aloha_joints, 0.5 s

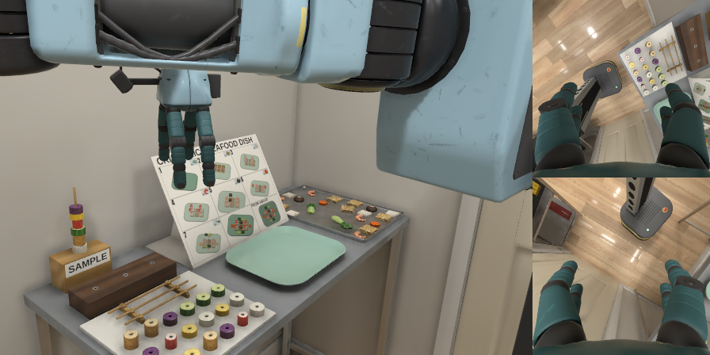R joints 30 124 -74 119 114 -61 -52, 169 -482 267, -26 20 -94, 75 65 -7, 112, tips 19 -66 131, 19 66 131, -19 66 131, -19 -66 131. L joints 92 74 -84 136 -84 95 40, 342 239 390, 0 0 -100, 93 -36 0, 112, tips 19 66 131, 19 -66 131, -19 -66 131, -19 66 131. Torso joints 905. Base. Camera -166 557 560, 70 -65 -30, -67 -74 4
[1.611, 1.297, -1.468, 2.369, -1.466, 1.663, 0.707, 1.00, 0.019, 0.066, 0.131, 0.019, -0.066, 0.131, -0.019, -0.066, 0.131, -0.019, 0.066, 0.131, 0.528, 2.160, -1.293, 2.081, 1.990, -1.067, -0.913, 1.00, 0.019, -0.066, 0.131, 0.019, 0.066, 0.131, -0.019, 0.066, 0.131, -0.019, -0.066, 0.131, 0.905, 0.000, 0.000, 0.000]

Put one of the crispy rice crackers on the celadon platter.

[1.611, 1.300, -1.468, 2.373, -1.465, 1.662, 0.707, 1.00, 0.019, 0.066, 0.131, 0.019, -0.066, 0.131, -0.019, -0.066, 0.131, -0.019, 0.066, 0.131, 0.246, 2.006, -0.999, 2.035, 1.876, -1.168, -1.289, 1.00, 0.019, -0.066, 0.131, 0.019, 0.066, 0.131, -0.019, 0.066, 0.131, -0.019, -0.066, 0.131, 0.906, 0.000, 0.000, 0.000]
